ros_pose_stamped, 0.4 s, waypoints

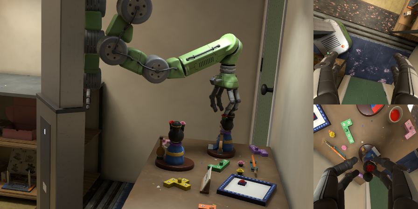R 460 -311 997, 2 1 -100, -20 98 1, 36, tips 18 -26 147, 18 26 147, -18 25 147, -18 -25 147. L 173 459 861, 0 0 -100, 42 91 0, 126, tips 18 74 147, 18 -74 147, -18 -74 147, -18 74 147. Base. Camera -588 -1533 1385, 50 83 -23, 86 -50 6
right_pose: {position: {x: 0.4601, y: -0.3112, z: 0.9973}, orientation: {x: -0.098, y: 0.995, z: 0.006, w: 0.008}}
right_gripper: {position: 0.0362}
right_thumb: {thumb_x: 0.0184, thumb_y: -0.0260, thumb_z: 0.1469}
right_index: {index_x: 0.0184, index_y: 0.0262, index_z: 0.1465}
right_middle: {middle_x: -0.0184, middle_y: 0.0253, middle_z: 0.1473}
right_ring: {ring_x: -0.0184, ring_y: -0.0248, ring_z: 0.1475}
left_pose: {position: {x: 0.1733, y: 0.4589, z: 0.8607}, orientation: {x: -0.215, y: -0.977, z: -0.001, w: 0.001}}
left_gripper: {position: 0.1261}
left_thumb: {thumb_x: 0.0184, thumb_y: 0.0740, thumb_z: 0.1466}
left_index: {index_x: 0.0184, index_y: -0.0741, index_z: 0.1465}
left_middle: {middle_x: -0.0184, middle_y: -0.0741, middle_z: 0.1465}
left_ring: {ring_x: -0.0184, ring_y: 0.0740, ring_z: 0.1465}
base: {forward: 0.0000, left: 0.0000, turn_left: 0.000}

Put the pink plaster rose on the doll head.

right_pose: {position: {x: 0.4551, y: -0.4057, z: 0.9611}, orientation: {x: -0.193, y: 0.981, z: 0.002, w: 0.003}}
right_gripper: {position: 0.0347}
right_thumb: {thumb_x: 0.0184, thumb_y: -0.0257, thumb_z: 0.1469}
right_index: {index_x: 0.0184, index_y: 0.0257, index_z: 0.1465}
right_middle: {middle_x: -0.0184, middle_y: 0.0266, middle_z: 0.1472}
right_ring: {ring_x: -0.0184, ring_y: -0.0255, ring_z: 0.1463}
left_pose: {position: {x: 0.1734, y: 0.4586, z: 0.8608}, orientation: {x: -0.215, y: -0.977, z: -0.001, w: 0.001}}
base: {forward: 0.0001, left: -0.0001, turn_left: 0.000}
